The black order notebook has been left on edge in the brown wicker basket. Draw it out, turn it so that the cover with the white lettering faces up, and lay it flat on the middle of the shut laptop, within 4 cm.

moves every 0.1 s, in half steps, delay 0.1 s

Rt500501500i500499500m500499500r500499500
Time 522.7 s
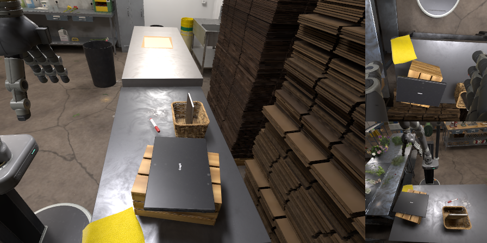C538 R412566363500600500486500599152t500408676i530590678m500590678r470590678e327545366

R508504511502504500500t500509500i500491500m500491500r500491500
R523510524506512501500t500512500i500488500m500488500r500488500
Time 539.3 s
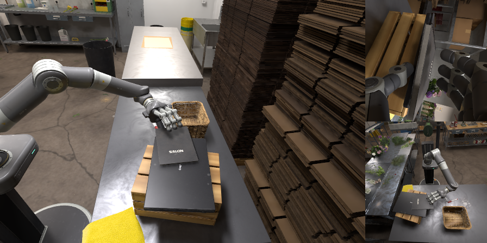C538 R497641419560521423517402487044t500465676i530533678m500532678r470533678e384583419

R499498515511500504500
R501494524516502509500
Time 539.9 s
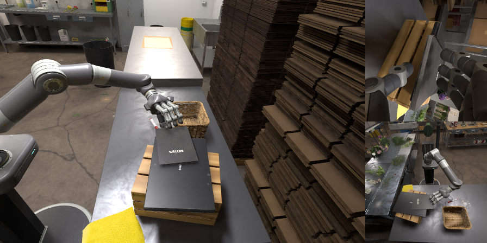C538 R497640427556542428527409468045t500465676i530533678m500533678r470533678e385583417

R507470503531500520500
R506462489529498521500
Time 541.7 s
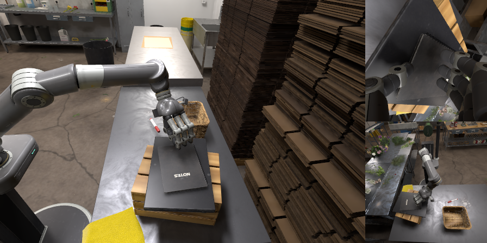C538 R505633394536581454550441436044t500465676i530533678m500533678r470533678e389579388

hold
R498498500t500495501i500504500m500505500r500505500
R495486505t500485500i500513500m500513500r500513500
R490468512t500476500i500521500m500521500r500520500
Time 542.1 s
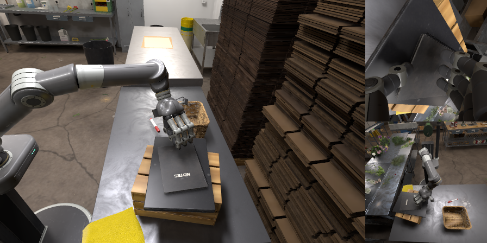C538 R505633394536581454550441436046t500464676i530534678m500533678r470534678e389578388

R484444522t500474500i500525500m500525500r500525500
R475426529t500473500i500527500m500527500r500527500
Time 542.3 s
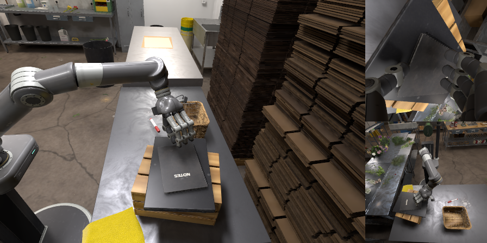C538 R504629396536581454550441436075t500449676i530548678m500548678r470548678e387577390

R469414537t500472500i500524500m500524500r500524500
R466410542t500472499i500527499m500527499r500527499
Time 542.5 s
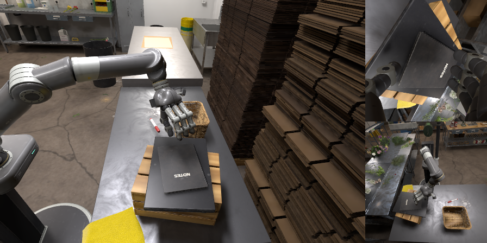C538 R501620400537581454550441436108t500434677i530565679m500565679r470565679e385574393

R468412541t500481500i500516500m500516500r500516500
R471424537i500509500m500509500r500509500
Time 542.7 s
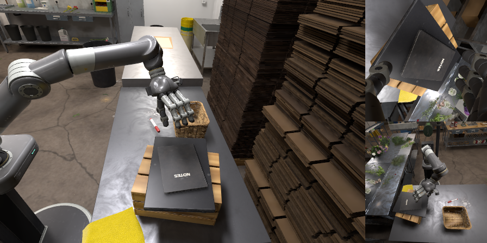C538 R498612403537581454550441436133t500421677i530577679m500577679r470576679e384574395

R479444527t500496501i500507500m500507500r500507500
R485464517t500496499
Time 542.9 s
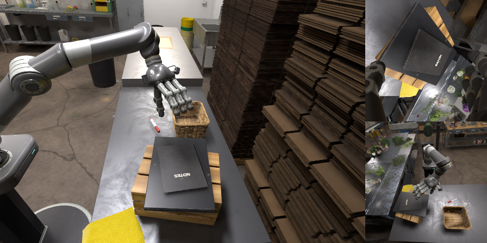C538 R494602408537581454550441436151t500411677i530586679m500586679r470586679e382573401

R493482507
hold
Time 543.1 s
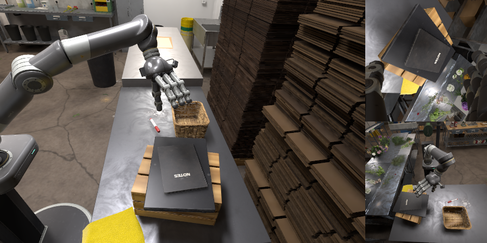C538 R493598410537581454550441436152t500409677i530591678m500591678r470591678e382574402

R500500500
hold
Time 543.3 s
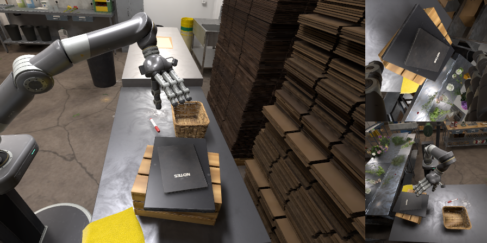C538 R493598410537581454550441436152t500408676i530591678m500591678r470591678e383574403

hold
hold
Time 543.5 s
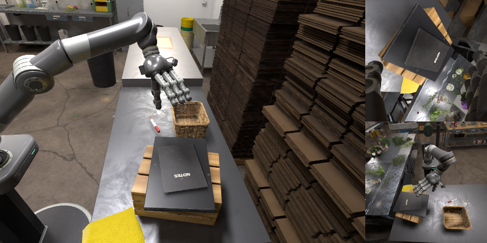C538 R493598410537581454550441436152t500408676i530591678m500591678r470591678e383574403

hold
hold
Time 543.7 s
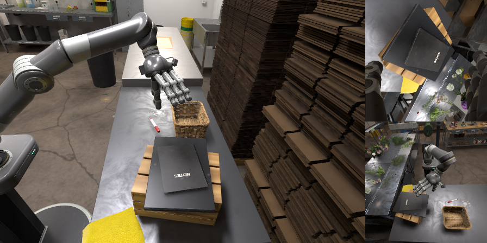C538 R493598410537581454550441436152t500408676i530591678m500591678r470591678e383574403

hold
hold
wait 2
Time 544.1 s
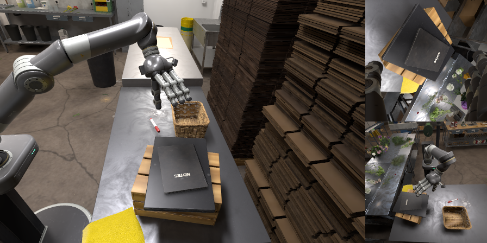C538 R493598410537581454550441436152t500408676i530591678m500591678r470591678e383574403

hold
hold
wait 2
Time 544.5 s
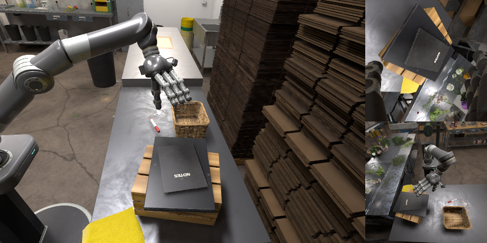C538 R493598410537581454550441436152t500408676i530591678m500591678r470591678e383574403

hold
hold
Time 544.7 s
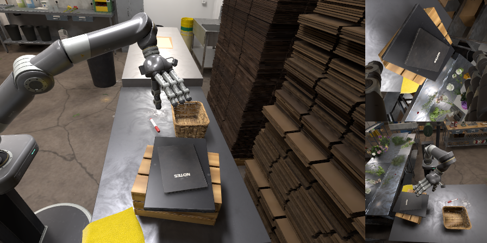C538 R493598410537581454550441436152t500408676i530591678m500591678r470591678e383574403

done
